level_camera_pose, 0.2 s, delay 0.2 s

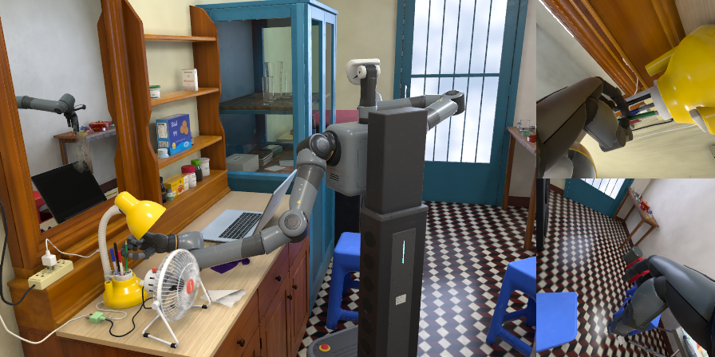R 561 432 2156, 1 100 0, 82 0 57, 52, tips 16 -1 124, 28 93 125, 6 43 74, -13 41 66. L -465 591 1253, -54 -3 -84, 81 27 -53, 0, tips 17 -37 108, 24 -52 109, 6 -45 63, -14 -43 57. Base. Camera 741, -1 28 96, 100 3 0
R640608789501600500582500557052t500500500i500500500m500500500r500500500 L384648563446497416581527447000t500500500i500500500m500500500r500500500 B500500500

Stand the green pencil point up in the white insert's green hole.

Rr500500499 L384648564446497416581527447000t504493497i499508494
